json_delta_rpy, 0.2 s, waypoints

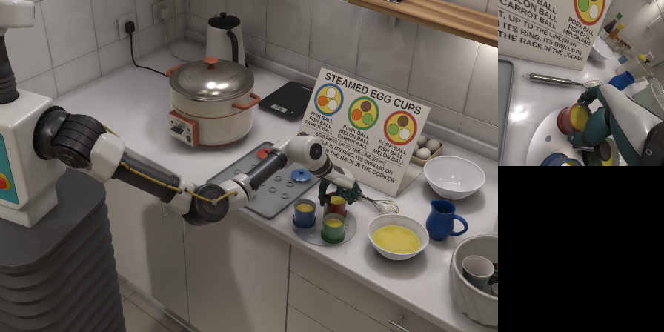R 478 -662 53, 0 0 -100, 61 -79 0, 61, tips 15 7 125, 24 83 125, 6 83 126, -10 42 57, -22 42 51. Base. Camera -952 -1046 1236, 73 34 -59, 42 -91 0

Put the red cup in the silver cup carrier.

{"arm": {"position": {"x": 0.1, "y": -0.2, "z": 0.1}, "grip": 0.78, "thumb": {"thumb_x": 0.0, "thumb_y": -5.0, "thumb_z": 0.0}, "index": {"index_x": 0.0, "index_y": 8.8, "index_z": -0.1}, "middle": {"middle_x": 0.0, "middle_y": 8.9, "middle_z": -0.1}, "ring": {"ring_x": 0.0, "ring_y": -1.0, "ring_z": 5.8}, "little": {"little_x": 0.5, "little_y": -1.7, "little_z": 4.8}}, "base": {"forward": 0.0, "left": -0.1, "turn_left": 0.0}}
